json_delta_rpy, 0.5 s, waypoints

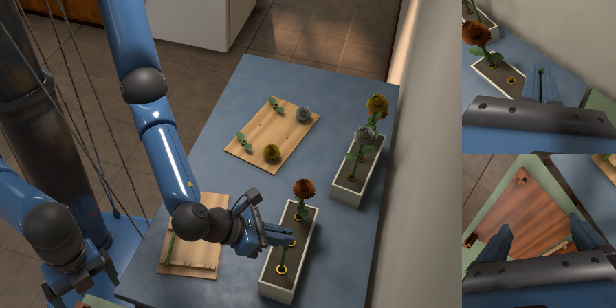R 441 -216 209, 7 0 -100, 20 98 1, 94. L 652 135 207, 54 67 -51, 78 -62 1, 7. Base. Camera 905 -324 1048, -44 50 -75, 75 66 0

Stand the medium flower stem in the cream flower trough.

{"right": {"position": {"x": -0.3, "y": 0.3, "z": 0.2}}, "left": {"position": {"x": -0.5, "y": 0.7, "z": -10.4}, "rotation": {"roll": 0.1, "pitch": 0.4, "yaw": 0.1}, "grip": 0.28}, "base": {"forward": 0.1, "left": -0.1, "turn_left": 0.0}}
